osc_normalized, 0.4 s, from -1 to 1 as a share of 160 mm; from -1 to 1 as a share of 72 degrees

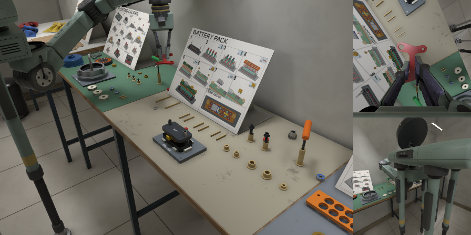R 647 -235 221, -5 -8 -100, -85 52 0, 12. Base. Camera 98 -1122 572, 47 71 -52, 81 -58 -5

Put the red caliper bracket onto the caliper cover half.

[-0.351, -0.575, 0.002, -0.005, 0.000, 0.164, 0.89, 0.000, 0.000, 0.000]
